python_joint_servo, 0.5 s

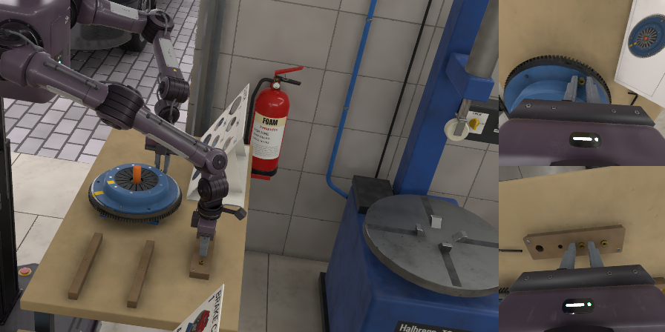R joints 80 13 -130 42 -52 23 -49, 610 -219 41, -1 0 -100, -1 -100 0, 24. L joints 76 29 -105 95 -70 -14 62, 429 100 84, 0 0 -100, 100 -6 0, 16. Torso joints 838. Base. Camera 644 -1544 1119, 3 86 -51, 99 5 15
right.servo_j([1.402, 0.220, -2.277, 0.725, -0.911, 0.402, -0.853])
right.gripper.move(0.024)
left.servo_j([1.330, 0.499, -1.827, 1.659, -1.219, -0.245, 1.084])
left.gripper.move(0.016)
torso.move(0.838)
base.move(0.000, 0.000, 0.000)

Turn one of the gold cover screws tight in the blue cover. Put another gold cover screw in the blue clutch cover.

right.servo_j([1.380, 0.217, -2.254, 0.704, -0.914, 0.383, -0.872])
right.gripper.move(0.000)
left.servo_j([1.328, 0.498, -1.828, 1.657, -1.217, -0.246, 1.083])
left.gripper.move(0.000)
